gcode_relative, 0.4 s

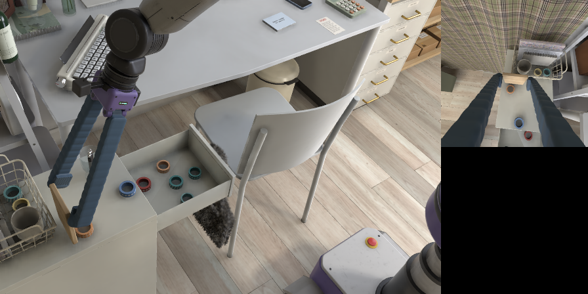R 541 866 75, -1 43 -90, 100 0 -1, 89. Camera -61 994 918, 50 -44 -75, -56 -82 11

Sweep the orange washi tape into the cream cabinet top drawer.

G91 G1 X4.3 Y-40.9 Z-2.5 A-3.6 B0.0 C4.5 S79.7
